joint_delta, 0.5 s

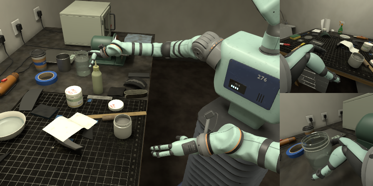R joints -19 58 37 80 -154 41 -96, 340 -791 66, 81 -8 -59, -9 -100 0, 81, tips 13 -18 99, 17 95 100, 4 97 101. L joints 91 52 -91 121 34 -38 150, 446 -52 135, -11 -77 -62, -99 14 0, 81, tips 13 10 103, 18 -89 104, 4 -89 105. Torso joints 274. Camera 830 256 687, -53 -61 -59, -77 64 3

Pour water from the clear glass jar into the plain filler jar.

R524499482481489494503500t500498499i500504499m500503500 L500500500500500500500499t500501500i500500500m500500500
